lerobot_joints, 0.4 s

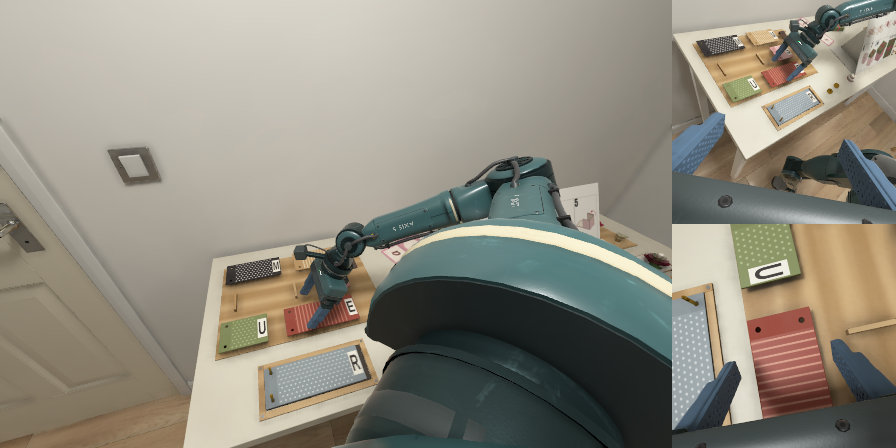R joints 43 88 -74 114 -86 36 -37, 374 -341 54, 30 40 -87, 80 -60 0, 88. L joints 48 35 -25 130 -85 87 0, 345 49 337, 4 -79 -61, -98 -15 14, 110. Torso joints 449. Base. Camera 83 -70 570, 50 -65 -57, -79 -61 0
{"right_j1.pos": 42.6, "right_j2.pos": 87.7, "right_j3.pos": -74.4, "right_j4.pos": 113.7, "right_j5.pos": -85.6, "right_j6.pos": 35.8, "right_j7.pos": -37.2, "right_grip.pos": 80, "left_j1.pos": 48.4, "left_j2.pos": 34.7, "left_j3.pos": -24.8, "left_j4.pos": 129.8, "left_j5.pos": -85.2, "left_j6.pos": 87.2, "left_j7.pos": -0.2, "left_grip.pos": 100, "t1.pos": 449.0, "forward.pos": 0.0, "left.pos": 0.0, "turn_left.pos": 0.0}

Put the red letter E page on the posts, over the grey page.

{"right_j1.pos": 40.3, "right_j2.pos": 84.7, "right_j3.pos": -75.8, "right_j4.pos": 109.9, "right_j5.pos": -85.0, "right_j6.pos": 33.2, "right_j7.pos": -40.3, "right_grip.pos": 80, "left_j1.pos": 48.4, "left_j2.pos": 34.7, "left_j3.pos": -24.8, "left_j4.pos": 129.8, "left_j5.pos": -85.2, "left_j6.pos": 87.2, "left_j7.pos": -0.2, "left_grip.pos": 100, "t1.pos": 449.0, "forward.pos": -0.1, "left.pos": 0.1, "turn_left.pos": 0.0}
